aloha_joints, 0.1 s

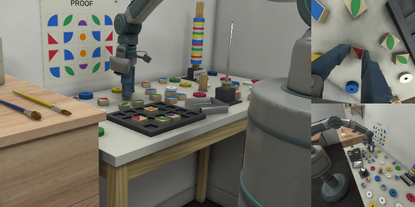R joints 18 73 50 0 57 -46, 733 -227 29, 0 0 -100, -47 89 0, 42. Torso joints 229. Base. Camera -76 704 348, 56 -78 -28, -80 -60 4
[0.314, 1.280, 0.873, 0.003, 0.987, -0.800, 0.47, 0.229, 0.000, 0.000, 0.000]

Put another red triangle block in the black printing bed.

[0.314, 1.293, 0.868, 0.003, 0.978, -0.800, 0.47, 0.229, 0.000, 0.000, 0.000]
